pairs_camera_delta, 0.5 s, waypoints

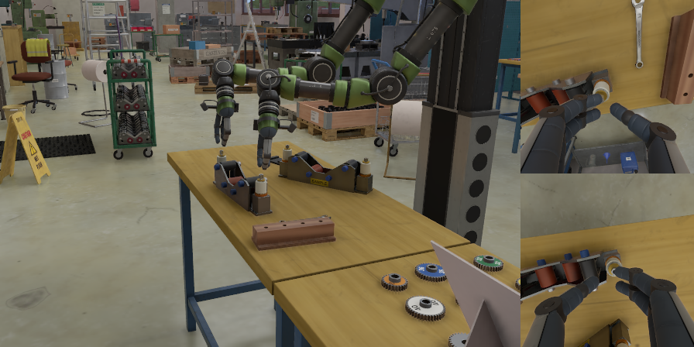R -131 -115 1787, -10 96 26, -33 -28 90, 22, tips 0 -20 145, 12 19 146, -12 19 147. L 12 -28 1526, -8 95 29, 8 30 -95, 11, tips 0 12 142, 12 -16 145, -12 -16 144. Base. Camera 595, 0 -95 -30

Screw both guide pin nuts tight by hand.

R: position x=-10 y=+9 z=+16 rotation rx=+0.8 ry=-0.6 rz=-0.5 thumb thumb_x=+0 thumb_y=+0 thumb_z=+0 index index_x=+0 index_y=+1 index_z=+0 middle middle_x=+0 middle_y=+0 middle_z=+0 | L: position x=-14 y=+6 z=+14 rotation rx=+0.8 ry=-3.1 rz=-0.2 grip=+10 thumb thumb_x=+0 thumb_y=+8 thumb_z=+3 index index_x=+0 index_y=-2 index_z=+2 middle middle_x=+0 middle_y=-2 middle_z=+2 | base forward=+0 left=+0 turn_left=+0.0
